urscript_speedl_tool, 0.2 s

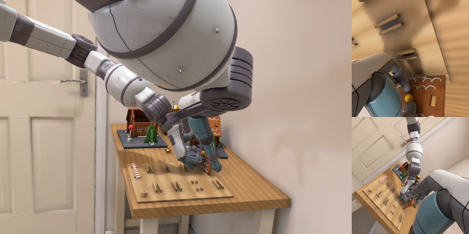R 71 221 716, 22 88 42, -37 -32 87, 119, tips 21 -14 152, 30 130 154, 6 130 155. L 137 410 1205, 93 27 24, 8 -81 58, 12, tips 24 -35 133, 26 -81 136, 9 -54 93. Base. Camera 480, 1 22 97, 100 -6 0

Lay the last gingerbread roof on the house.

speedl(in_tool([0.000, 0.000, 0.000, 0.00, 0.00, 0.00]), a=5) # right
rq_move(0) # right
set_thumb([0.000, 0.000, 0.000]) # right
set_index([0.000, 0.000, 0.000]) # right
set_middle([0.000, 0.000, 0.000]) # right
speedl(in_tool([0.000, 0.000, 0.000, 0.00, 0.00, 0.00]), a=5) # left
rq_move(244) # left
set_thumb([0.000, -0.026, -0.001]) # left
set_index([0.000, 0.030, 0.000]) # left
set_middle([0.000, 0.000, 0.000]) # left
set_base([0.000, 0.000, 0.00])
